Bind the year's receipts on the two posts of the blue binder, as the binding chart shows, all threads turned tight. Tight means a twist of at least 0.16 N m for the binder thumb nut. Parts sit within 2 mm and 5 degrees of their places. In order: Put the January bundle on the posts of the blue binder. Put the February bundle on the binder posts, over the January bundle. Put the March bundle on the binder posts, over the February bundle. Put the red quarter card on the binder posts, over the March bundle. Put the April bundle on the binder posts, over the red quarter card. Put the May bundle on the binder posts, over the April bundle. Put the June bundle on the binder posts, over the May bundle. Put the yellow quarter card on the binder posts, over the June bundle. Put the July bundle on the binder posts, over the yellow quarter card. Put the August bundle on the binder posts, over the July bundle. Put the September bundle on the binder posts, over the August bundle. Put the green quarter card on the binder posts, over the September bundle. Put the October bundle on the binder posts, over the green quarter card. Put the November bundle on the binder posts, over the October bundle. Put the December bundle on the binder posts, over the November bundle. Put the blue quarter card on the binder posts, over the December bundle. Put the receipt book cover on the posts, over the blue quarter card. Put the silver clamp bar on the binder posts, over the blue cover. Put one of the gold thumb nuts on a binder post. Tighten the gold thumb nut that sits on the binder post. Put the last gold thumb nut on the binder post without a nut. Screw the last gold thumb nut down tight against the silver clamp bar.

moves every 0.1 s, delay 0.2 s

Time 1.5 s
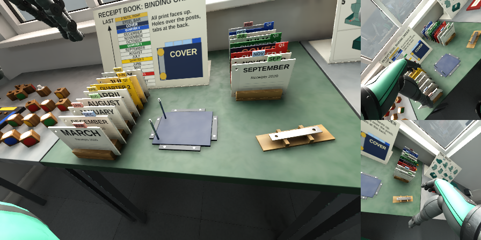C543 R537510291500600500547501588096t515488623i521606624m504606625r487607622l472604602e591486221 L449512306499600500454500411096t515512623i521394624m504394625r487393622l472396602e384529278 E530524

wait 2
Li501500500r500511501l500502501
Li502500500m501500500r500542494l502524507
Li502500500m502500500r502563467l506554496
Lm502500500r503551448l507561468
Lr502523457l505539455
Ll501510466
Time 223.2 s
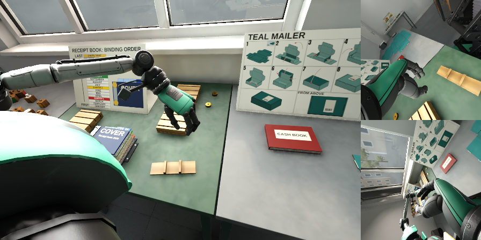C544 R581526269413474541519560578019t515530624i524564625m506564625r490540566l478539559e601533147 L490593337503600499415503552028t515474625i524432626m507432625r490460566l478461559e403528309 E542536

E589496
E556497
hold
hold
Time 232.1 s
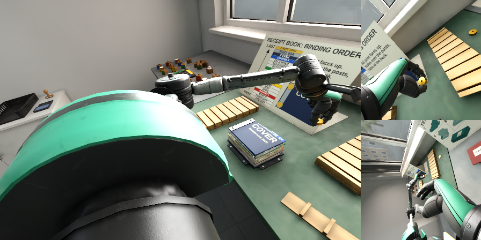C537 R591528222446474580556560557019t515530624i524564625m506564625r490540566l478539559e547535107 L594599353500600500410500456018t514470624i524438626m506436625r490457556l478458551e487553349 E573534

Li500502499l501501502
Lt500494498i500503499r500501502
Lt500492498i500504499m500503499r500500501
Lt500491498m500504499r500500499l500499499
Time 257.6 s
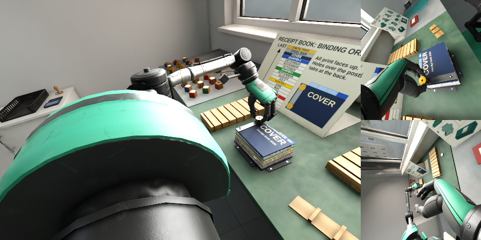C537 R591528222446474580556560557019t515530624i524564625m506564625r490540566l478539559e547535107 L555601371501600500446500584017t515469624i524436625m506437626r490457556l478458551e475549350 E573534

Lt500501500i500498500m500498500
Lt500502500i500497500m500498500
Lt500503500i500496500m500497500
Li500498500m500497500
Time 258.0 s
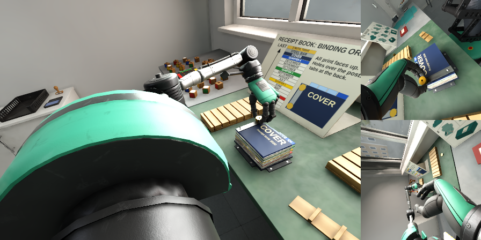C537 R591528222446474580556560557019t515530624i524564625m506564625r490540566l478539559e547535107 L555601371500600500459500591022t516471624i524434626m506434626r490457556l478458551e480552349 E573534

Lt500502500m500497500r500501502l500501501
L500499500500498500500t500502500i500500499r500502503l500502503
L499500501500480500500i500499500r500503504l501502506
L498501501501459499500t500502500r500501506l500501503
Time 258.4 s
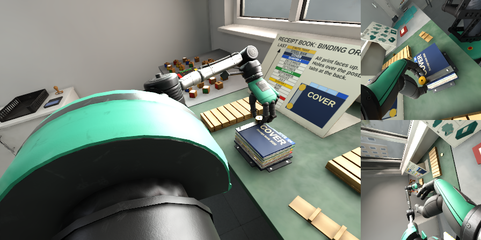C537 R591528222446474580556560557019t515530624i524564625m506564625r490540566l478539559e547535107 L555601371500600500459500591027t515473624i524431626m506431626r490457556l478458551e480552349 E573534

L497500501501447499500l500500502
L497498500500445499500r500500504l500500502
L498498500500449499500e469452491
L499499500500455499500i499500500r500500502e482460491
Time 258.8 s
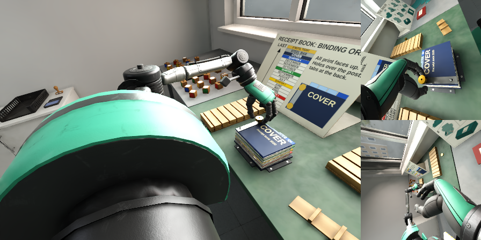C537 R591528222446474580556560557019t515530624i524564625m506564625r490540566l478539559e547535107 L555602371499600501421499561030t515475624i524430626m506430626r490460563l478460556e466541349 E573534

L499499501500460498500i499501500l501500501
L499500500500467499500r500500501
L500498500500472499500e508466493
L499498500500475499500l500501501
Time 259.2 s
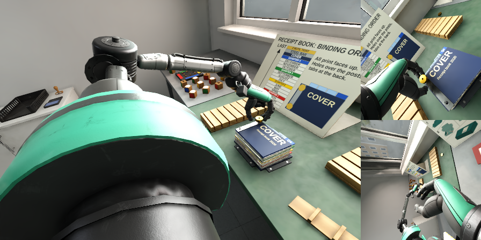C537 R592528222446474580556560557019t515530624i524564625m506564625r490540566l478539559e547535107 L554602371499600500400499497031t515476624i524430626m506430626r490460565l478460558e457523346 E573534

L500499498500475500500e513475495
L500500498499472500500i500501499e502501501
L501500499500468500500e491524506
L501500500500465499500
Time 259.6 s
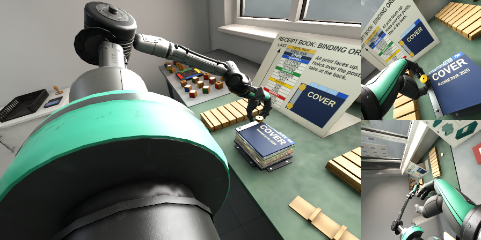C537 R591528222446474580556560557019t515530624i524564625m506564625r490540566l478539559e547535107 L554601371499600500407499464031t515476624i524430626m506430626r490460566l479461559e462510343 E573534

L502499500501459500500
L503500499501452500500
L502501499501448500500
L500501500500447501500e530593503
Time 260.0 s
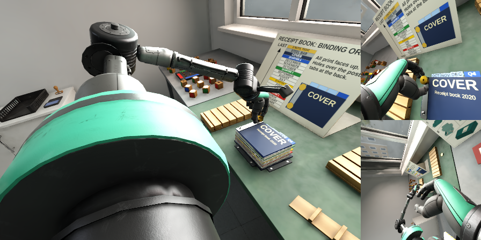C537 R591528222446475580556560557019t515530624i524564625m506564625r490540566l478539559e547535107 L555601370500600499440499420030t515476624i524431625m506430626r490460566l478461559e460521346 E573534

L500501498499460502500t500497501i500503501m500506500
L502499495500482501500
Lt500496500i500504500m500506499
Lt500499499i500502499m500502499
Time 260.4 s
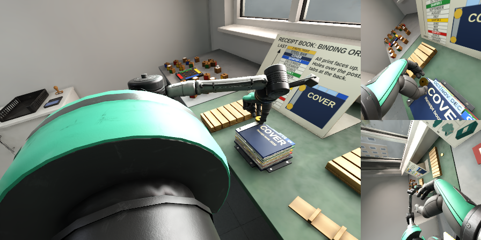C537 R592528222446475580556560557019t515530624i524564625m506564625r490540566l478539559e547535107 L555601371501600500506500400029t515475624i524431625m506431626r490460566l478461559e471553348 E573534

Lt500491498i499505499m500505498r500500499
Lt501481495i499509498m500509497r500500497l501499498
Lt502480494i499510497m500510496
L500500501500512500500t503477491i499511496m499511495r500500497l501499497
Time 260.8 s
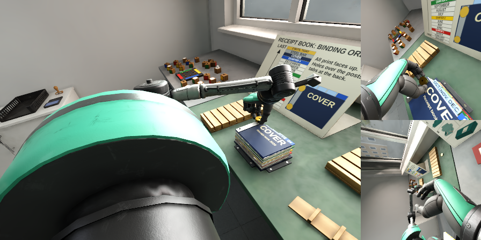C537 R592529222446474580556560557019t515530624i524564625m506564625r490540566l478539559e547535107 L555602370500600500510500401021t516471624i524435625m506437625r490460566l478461559e472554348 E573534

L499500502500532500500t502479493i498511497m499511496r500500497
L498500502500546500500t502481494i499509498m499509497l500500498
L498500502500552500500t501479493i499510497m500508497r500500497l500500498e475415492
L497500502499550500500t500480493i499509497m500507497l500500498
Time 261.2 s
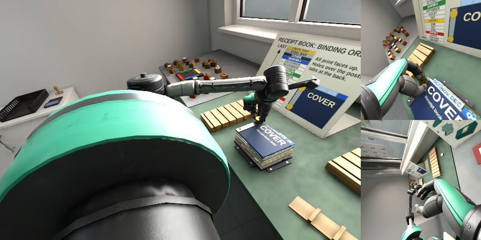C537 R592529222446474580556560557019t515530624i524564625m506564625r490540566l478539559e547535107 L555602370500600500489500401017t516470624i524437625m506440624r490460562l479460556e467546349 E573534

L497500502499543500500t499484495i499508498m500506498r500499497l500499498
L497500502499538500500t499487496i499507498m500505498r500499497l500499498e497470491
L497500502500534499500t499490497i499506498m500504498l500499498
L497500502500530499500t498491498m500504498r500499498l500499498
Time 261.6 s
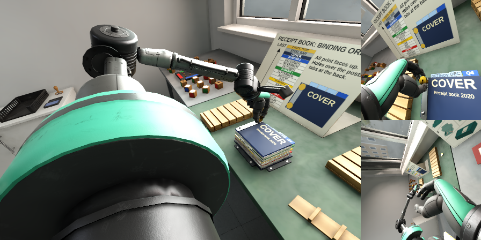C537 R591528222446474580556560557019t515530624i524564625m506564625r490540566l478539559e547535107 L555601370499600500432499427017t517469624i524436625m506439625r490460560l479460554e459518346 E573534

L498500503500527500500t498492498i498508498
L499500503500526500500t498490497i498510497m500506497r500499499
L499501502500528500500m500506498r499498499
L499501501500534500500
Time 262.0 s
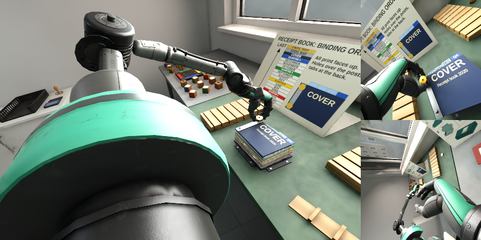C537 R591528222446474580556560557019t515530624i524564625m506564625r490540566l478539559e546535107 L554601370499600500406499467017t517468624i524434625m506438625r490459557l478458551e459515345 E573534

L499501500500539500500t498490497i498511497
L499501500500544501500
L500501500500549501500
L500501499499553501500
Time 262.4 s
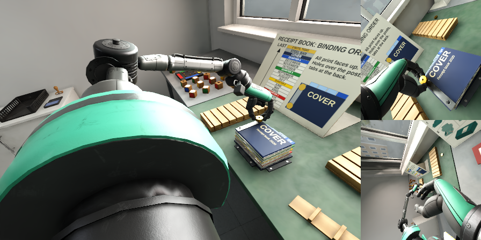C537 R591528222446474580556560557019t515530624i524564625m506564625r490540566l478539559e547535107 L555601371500600501402500518017t516468624i524434625m506438625r490457556l478458551e458528347 E573534

L500501499499555501500
L500501499499544501500t500495499i500505499m500503499
L499500499500524501500t501500500i500499500m500501500
Lt501500500i500498500m500499500
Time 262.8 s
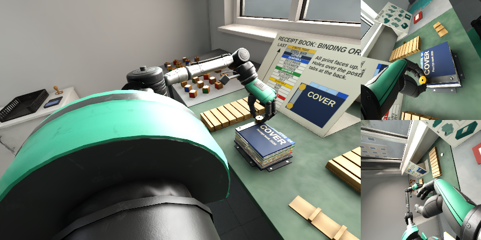C537 R591528222446474580556560557019t515530624i524564625m506564625r490540566l478539559e547535107 L555601371501600500440500580017t514468624i523435625m506438625r490457556l478458551e473548350 E573534

Lt501501500i500498500m500498500
L499501500500500501500t501501500i500498500m500497500
Lt501502500i500497500m500497500
Lt500504500i500496500m500496500
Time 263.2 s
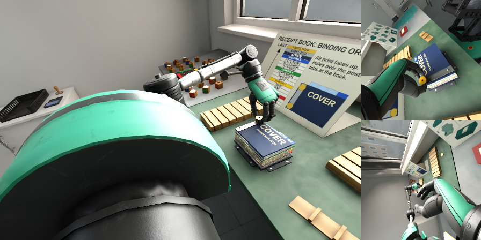C537 R591528222446474580556560557019t515530624i524564625m506564625r490540566l478539559e547535107 L555601371501600500459500591020t515470624i523433625m506436625r490457556l478458551e480552349 E573534

Lt500503500i500499500
Lt500503500m500497500r500502502l500501502
L499500500500488500500t500502500r500501504l501502503
L498500501500466500500t500502500r500502507l501502506
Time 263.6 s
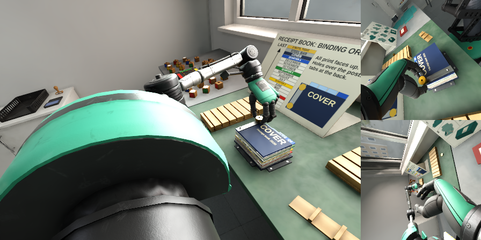C537 R591528222446474580556560557019t515530624i524564625m506564625r490540566l478539559e547535107 L555601371500600500459500591028t515473624i524429625m506432625r490457556l478458551e480553349 E573534

L497499501500450499500l500501503
L497498500500445499500r500500504l500500502
L498498500500447499500r500500502l500500502e467442492
L499499501501452499500r500500502
